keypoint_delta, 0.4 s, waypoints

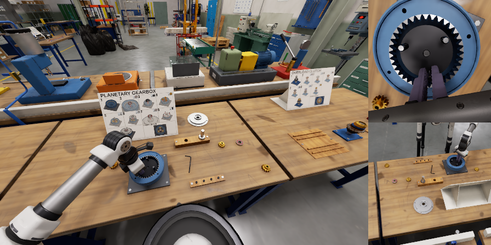R -199 541 261, 7 100 6, 70 0 -71, 10. Base. Camera 605, 0 68 73, 100 0 0

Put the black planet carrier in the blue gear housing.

R501499500489501511510501489 B500500500
